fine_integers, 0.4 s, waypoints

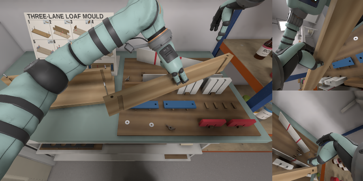R 580 -270 278, 0 0 -100, 98 -17 0, 59, tips 13 3 104, 17 75 105, 3 75 105. L 444 -124 196, 20 -40 -89, 90 43 0, 14, tips 11 -27 104, 17 -53 105, 2 -54 105. Base. Head 0 40. Camera 166 -2 466, 64 0 -76, 0 -100 0
58036,-27000,27821,24023,20176,-20,5941,1271,322,10404,1747,7503,10520,334,7543,10498,44376,-12397,19578,14492,23069,-3396,1369,1149,-2705,10373,1695,-5306,10472,202,-5362,10514,0,0,0,0,6991

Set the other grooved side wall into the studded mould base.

57992,-27005,27840,24021,20170,-18,5955,1276,305,10402,1742,7525,10518,339,7565,10500,43425,-11578,19873,9946,25040,-2334,0,1469,-6033,8660,1672,-2985,9371,353,-3965,9886,8,-5,2,-15,6986
